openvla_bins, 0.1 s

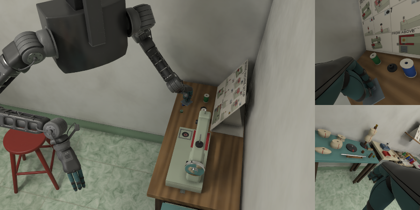R -332 289 1275, -2 73 68, 52 59 -62, 96, tips 15 -12 123, 21 106 124, 4 106 125, -13 107 122. L 184 -32 1920, 4 69 72, -66 56 -50, 1, tips 14 -38 124, 23 -54 126, 6 -54 125, -10 -43 55. Base. Camera 1355, 2 -73 -68

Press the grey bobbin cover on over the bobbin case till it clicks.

128 128 128 128 128 128 255 128 128 128 128 128 128 128 128 128 128 128 128 123 134 119 129 138 136 0 128 128 128 128 128 128 128 128 128 128 128 128 128 128 128
